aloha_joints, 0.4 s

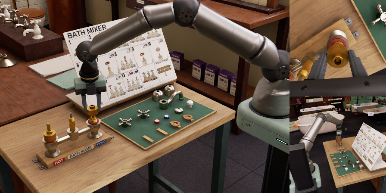R joints 40 53 -3 66 3 61 -107, 532 -439 962, 0 0 -100, -89 45 0, 40. Torso joints 583. Base. Camera 1186 677 1680, -56 -69 -47, -77 64 -1
[0.696, 0.932, -0.060, 1.153, 0.054, 1.060, -1.863, 0.36, 0.583, 0.000, 0.000, 0.000]

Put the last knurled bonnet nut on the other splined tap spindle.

[0.681, 0.946, -0.089, 1.157, 0.082, 1.045, -1.879, 0.27, 0.582, 0.000, 0.000, 0.000]
